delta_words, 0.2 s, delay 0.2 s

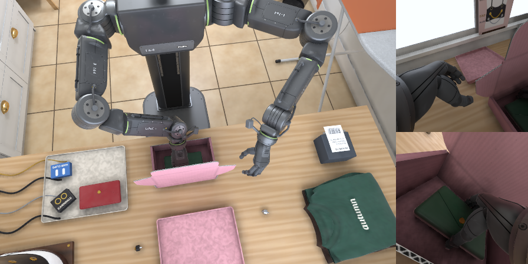R -34 1014 255, 0 100 0, 17 0 -99, 81, tips 13 -9 103, 17 92 102, 3 90 105, -11 90 102, -23 86 87. L 181 841 211, -49 87 -9, -16 1 99, 40, tips 13 -13 105, 17 -65 106, 3 -65 105, -11 -66 102, -23 -68 92. Base. Camera 1035, 2 93 37, 100 -2 0

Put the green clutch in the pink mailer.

R down 7 away 1 tipaway 0 close 9t498508501i500492502m501495500r501495501l500500500 L right 0 close 1t500500500i500500500m500501500r500500500l500500499 B500500500
